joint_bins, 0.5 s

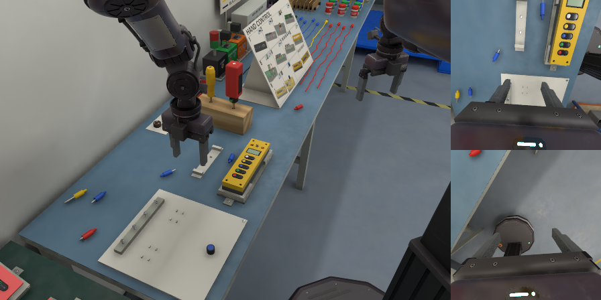R joints -9 1 -5 102 -5 -93 10, 403 -186 935, 0 0 -100, 0 -100 0, 110. L joints 51 76 -95 98 -49 -15 62, 332 408 915, -1 1 -100, -71 -71 0, 65. Torso joints 944. Base. Camera -353 550 1493, 74 -25 -63, -33 -94 -1

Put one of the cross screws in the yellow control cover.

128 128 128 128 128 128 128 255 112 133 125 78 153 163 86 152 128 128 128 128
